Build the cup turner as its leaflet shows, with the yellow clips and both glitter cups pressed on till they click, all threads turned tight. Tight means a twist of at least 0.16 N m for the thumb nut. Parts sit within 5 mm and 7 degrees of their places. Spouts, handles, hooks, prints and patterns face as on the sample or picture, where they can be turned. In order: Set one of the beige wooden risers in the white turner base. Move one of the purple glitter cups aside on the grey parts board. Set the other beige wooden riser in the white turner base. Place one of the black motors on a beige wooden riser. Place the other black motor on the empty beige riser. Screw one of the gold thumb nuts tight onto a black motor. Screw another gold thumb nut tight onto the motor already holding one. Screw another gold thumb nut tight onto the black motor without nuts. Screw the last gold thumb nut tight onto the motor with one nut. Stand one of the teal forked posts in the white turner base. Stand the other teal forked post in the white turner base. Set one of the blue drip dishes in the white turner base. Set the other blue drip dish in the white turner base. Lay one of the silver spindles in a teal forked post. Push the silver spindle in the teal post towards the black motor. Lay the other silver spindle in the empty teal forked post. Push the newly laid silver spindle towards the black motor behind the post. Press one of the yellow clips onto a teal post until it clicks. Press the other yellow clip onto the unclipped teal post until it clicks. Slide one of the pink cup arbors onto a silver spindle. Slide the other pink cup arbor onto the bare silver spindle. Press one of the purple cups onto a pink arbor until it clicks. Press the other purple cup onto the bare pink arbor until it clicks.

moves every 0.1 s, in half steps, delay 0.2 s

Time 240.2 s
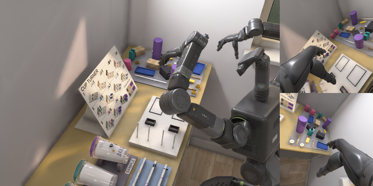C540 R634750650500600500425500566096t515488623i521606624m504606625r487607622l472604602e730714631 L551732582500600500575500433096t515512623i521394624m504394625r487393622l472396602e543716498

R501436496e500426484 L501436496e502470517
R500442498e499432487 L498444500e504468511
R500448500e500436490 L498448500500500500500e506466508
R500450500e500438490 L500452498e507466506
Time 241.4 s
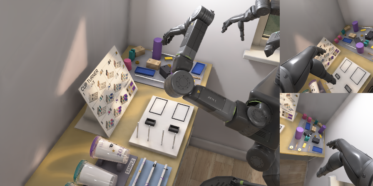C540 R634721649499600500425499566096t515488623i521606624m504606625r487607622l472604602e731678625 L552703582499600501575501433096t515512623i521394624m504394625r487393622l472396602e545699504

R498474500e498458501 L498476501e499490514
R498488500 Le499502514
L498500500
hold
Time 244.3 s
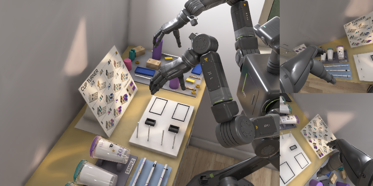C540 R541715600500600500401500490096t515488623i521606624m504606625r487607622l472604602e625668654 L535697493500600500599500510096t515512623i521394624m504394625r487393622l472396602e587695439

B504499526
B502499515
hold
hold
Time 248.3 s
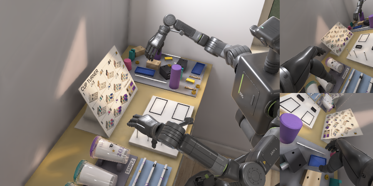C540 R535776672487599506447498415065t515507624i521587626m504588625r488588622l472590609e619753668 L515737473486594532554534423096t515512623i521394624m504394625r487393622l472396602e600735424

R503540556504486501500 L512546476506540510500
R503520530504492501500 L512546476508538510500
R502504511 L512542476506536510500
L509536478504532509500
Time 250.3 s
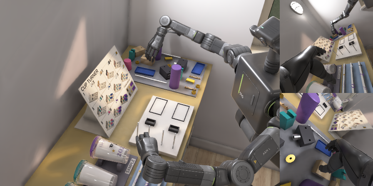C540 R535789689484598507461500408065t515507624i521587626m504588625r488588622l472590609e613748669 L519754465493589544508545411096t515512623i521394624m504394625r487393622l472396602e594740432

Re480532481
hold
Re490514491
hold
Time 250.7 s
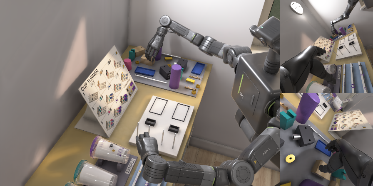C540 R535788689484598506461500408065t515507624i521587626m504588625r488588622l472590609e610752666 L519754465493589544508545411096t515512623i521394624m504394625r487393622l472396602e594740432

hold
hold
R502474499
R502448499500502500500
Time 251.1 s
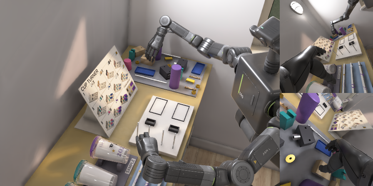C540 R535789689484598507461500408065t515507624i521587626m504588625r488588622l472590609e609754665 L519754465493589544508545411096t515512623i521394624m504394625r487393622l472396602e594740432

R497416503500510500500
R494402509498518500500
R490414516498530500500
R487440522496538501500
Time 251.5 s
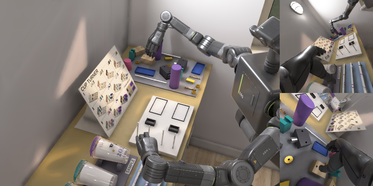C540 R535778689484599507458500409065t515507624i521587626m504588625r488588622l472590609e609751666 L519754465493589544508545411096t515512623i521394624m504394625r487393622l472396602e594740432

R484468523496542499500
R484476525496542501500
R484482525496542499500
R484482523496542501500
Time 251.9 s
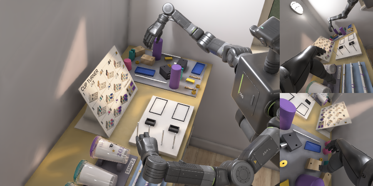C540 R532768693487599508437498422065t515507624i521587626m504588625r488588622l472590609e608747668 L519754465493589544508545411096t515512623i521394624m504394625r487393622l472396602e594740432

R484480525496542499500
R484480523498542501500
R484480523498542500500
R484482523496542501500
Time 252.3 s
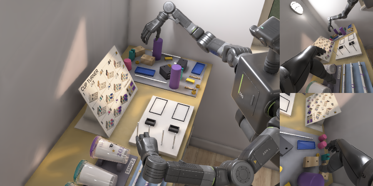C540 R529765698490599508418496443065t515507624i521587626m504588625r488588622l472590609e608746668 L519754465493589544508545411096t515512623i521394624m504394625r487393622l472396602e594740432

R484482525496542499500
R484482525496542501500
R484482523498542500500
R484480523498542501500
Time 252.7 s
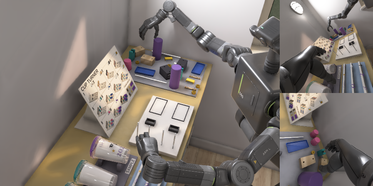C540 R525762703492599508405495468065t515507624i521587626m504588625r488588622l472590609e607745668 L519754465493589544508545411096t515512623i521394624m504394625r487393622l472396602e594740432

R484480523496540499500e501476506
R484480525496542501500
R486482525496542499500
R486482525498542500500
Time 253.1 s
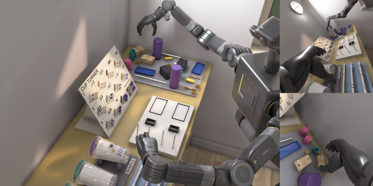C540 R522759708495600507400495495065t515507624i521587626m504588625r488588622l472590609e607743669 L519754465493589544508545411096t515512623i521394624m504394625r487393622l472396602e594740432

R484480525496542499500
R484480523496542501500
R484480523496540501500
R487482522498538501500
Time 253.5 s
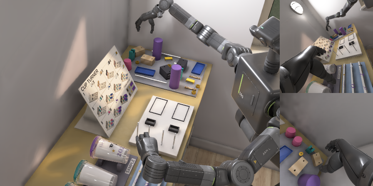C540 R519756713498600506403496523065t515507624i521587626m504588625r488588622l472590609e606737670 L519754465493589544508545411096t515512623i521394624m504394625r487393622l472396602e594740432

R488484524498538500500e481474496
R489484522498536500500e464494488
R487484522496536499500
R485482521496538501500
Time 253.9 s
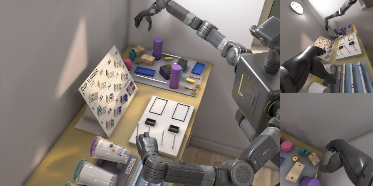C540 R516754718499600504412497547065t515507624i521587626m504588625r488588622l472590609e604730670 L520754465493589544508545411096t515512623i521394624m504394625r487393622l472396602e594740432

R483488521496540501500
R484502523498540500500
R487528522498536500500
R490562516500528500500
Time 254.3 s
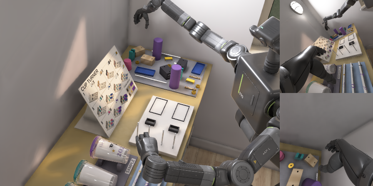C540 R513752722500600501426499568065t515507624i521587626m504588625r488588622l472590609e594730666 L519754465493589544508545411096t515512623i521394624m504394625r487393622l472396602e594740432

R494588509500518500500
R499602504
R502600500
R502598499
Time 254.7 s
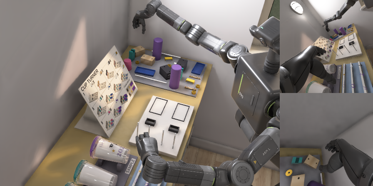C540 R510765725500600500439500579065t515507624i521587626m504588625r488588622l472590609e589733663 L519754465493589544508545411096t515512623i521394624m504394625r487393622l472396602e594740432

R503592497
R503578497
R503554497
R502526499
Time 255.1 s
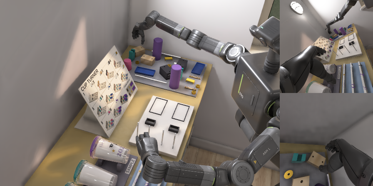C540 R511784725500600500439500579065t515507624i521587626m504588625r488588622l472590609e591740662 L519754465493589544508545411096t515512623i521394624m504394625r487393622l472396602e594740432

hold
R502496499
hold
hold
hold
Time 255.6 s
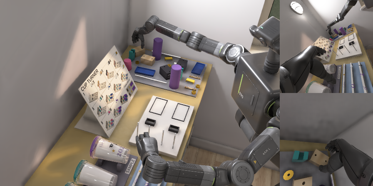C540 R511789725500600500439500579065t515507624i521587626m504588625r488588622l472590609e591743662 L519754465493589544508545411096t515512623i521394624m504394625r487393622l472396602e594740432

hold
R503494497
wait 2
R502496499
hold
R502498499
R502506499
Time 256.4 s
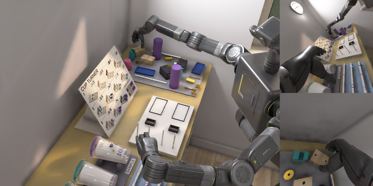C540 R511789725500600500439500579065t515507624i521587626m504588625r488588622l472590609e591743662 L519754465493589544508545411096t515512623i521394624m504394625r487393622l472396602e594740432

R505516497
R505530497
R504538499
R502540499
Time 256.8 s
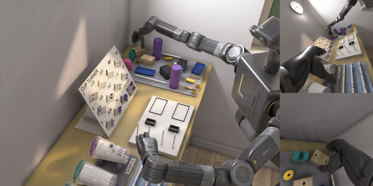C540 R511791725500600500439500579065t515507624i521587626m504588625r488588622l472590609e591743661 L519754465493589544508545411096t515512623i521394624m504394625r487393622l472396602e594740432

R502532499
R503520497
hold
hold
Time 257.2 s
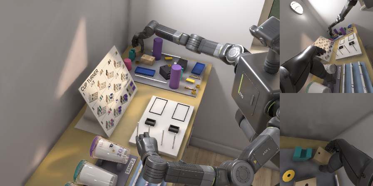C540 R511798725500600500439500579065t515507624i521587626m504588625r488588622l472590609e590746660 L519754465493589544508545411096t515512623i521394624m504394625r487393622l472396602e594740432

Rt500501500m500498500r500498500l500499500
Rt500507500i500494500m500493500r500493500l500494500
Rt500512500i500490500m500488500r500488500l500489500
Rt500511500i500489500m500488500r500488500l500489500
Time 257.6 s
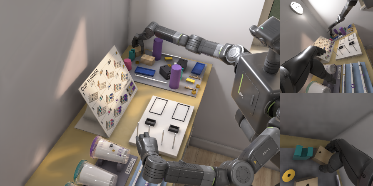C540 R511800725500600500439500579065t515507624i521587626m504587625r488587622l472589609e590746660 L519754465493589544508545411096t515512623i521394624m504394625r487393622l472396602e594740432

Rt500502500i500497500m500499500r500495500l500495500
Rt501514498i500495499m500498499l500498500
R502496499t502532493i500488498m500494498r500497499
Rt503542486i499480495m500489497r500495499
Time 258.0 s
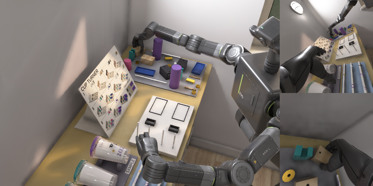C540 R511799725500600500439500579050t516513625i521578626m504578626r488577622l472578609e590746660 L519754465493589544508545411096t515512623i521394624m504394625r487393622l472396602e594740432

Rt502539487r500494499
Rt502541485i499475494m501485496l500496500
Rm501484496
Rt501540486
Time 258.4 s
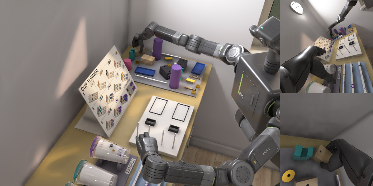C540 R511800725500600500439500579045t517518624i520579625m503579625r487578622l472577609e590746660 L519754465493589544508545411096t515512623i521394624m504394625r487393622l472396602e594740432

Rt501538487i500476495m501485497r501494499
Rt500536488i500477495m501486497
R502488499t499533490i500480496m500487497r501495499
R502466499t499530491i500481496m500488497
R502436499500500502500t498529492i500482497
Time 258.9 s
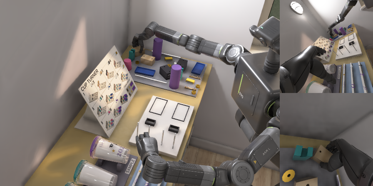C540 R511799725500600500439500579045t517518624i520579625m504578626r487578622l472573609e590746660 L519754465493589544508545411096t515512623i521394624m504394625r487393622l472396602e594740432

R502402499m501489497r501496499
R503384497i500483497
R503372495
R502376482500494500500 L502498499
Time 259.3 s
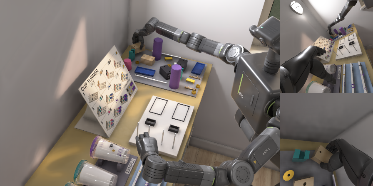C540 R511790725500600500439500579046t515517624i521578625m504578625r488578622l472573609e591743662 L519754465493589544508545411096t515512623i521394624m504394625r487393622l472396602e594740432

R499382461500488500500t501532491i500482497e509466512
R494398437500480500500e519474515
R490424411500470500500
R488448393500464500500
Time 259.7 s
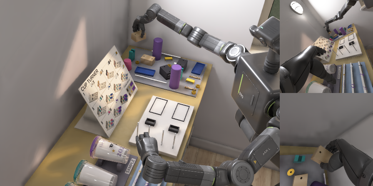C540 R510767722500600500436500577046t515517624i521578625m504578625r488578621l472573609e592736664 L519754465493589544508545411096t515512623i521394624m504394625r487393622l472396602e594740432

R487466380498460500500
R486472376498460500500
R485476378498458500500
R484476375498458500500
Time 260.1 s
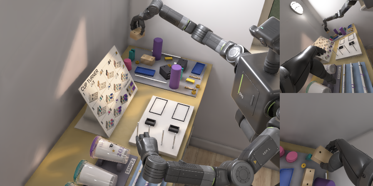C540 R508755704500600500421499562046t515517624i521578625m504578625r488578621l472573609e598734667 L519754465493589544508545411096t515512623i521394624m504394625r487393622l472396602e594740432

R484478375498458500500
R484478375500458500500
R485476378500460500500
R484474375498458501500
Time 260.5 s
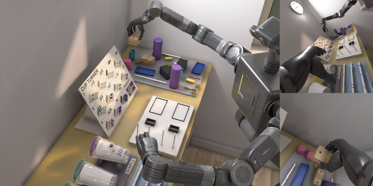C540 R504751680500600500408500538046t515517624i521578625m504578625r488578621l472573609e598735667 L519754465493589544508545411096t515512623i521394624m504394625r487393622l472396602e594740432

R487476378498460500500
R489476376498460500500
R493476377500460500500
R498474376500460500500
